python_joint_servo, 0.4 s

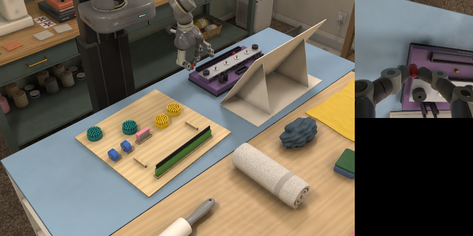R joints -74 51 -68 130 -87 -69 51, 436 155 957, -4 15 -99, -24 96 16, 10, tips 0 -18 175, 30 95 176, 0 15 177, -30 95 176. Torso joints 847. Base. Camera 1562 -632 1808, -65 41 -64, 56 83 -4
arm.servo_j([-1.291, 0.885, -1.186, 2.269, -1.525, -1.197, 0.895])
arm.gripper.move(0.010)
arm.move_thumb(0.000, -0.018, 0.175)
arm.move_index(0.030, 0.095, 0.176)
arm.move_middle(0.000, 0.015, 0.177)
arm.move_ring(-0.030, 0.095, 0.176)
torso.move(0.847)
base.move(0.000, 0.000, 0.000)

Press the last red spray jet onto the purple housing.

arm.servo_j([-1.418, 0.881, -1.144, 2.172, -1.538, -1.177, 1.118])
arm.gripper.move(0.000)
arm.move_thumb(0.000, -0.001, 0.167)
arm.move_index(0.030, 0.094, 0.177)
arm.move_middle(0.000, -0.010, 0.165)
arm.move_ring(-0.030, 0.095, 0.177)
torso.move(0.848)
